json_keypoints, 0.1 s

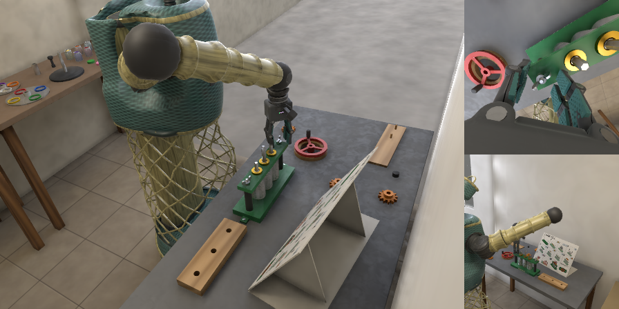R 513 -95 153, -1 0 -100, -70 -71 1, 48. Base. Camera 982 -1028 862, -47 65 -59, 85 52 -10
{"arm": {"points": [513.9, -95.3, 272.6, 537.1, -71.1, 152.4, 489.2, -119.8, 152.8]}, "base": [0.0, 0.0, 0.000]}

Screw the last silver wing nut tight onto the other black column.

{"arm": {"points": [513.1, -95.3, 272.4, 523.6, -62.4, 152.5, 501.4, -127.0, 152.3]}}
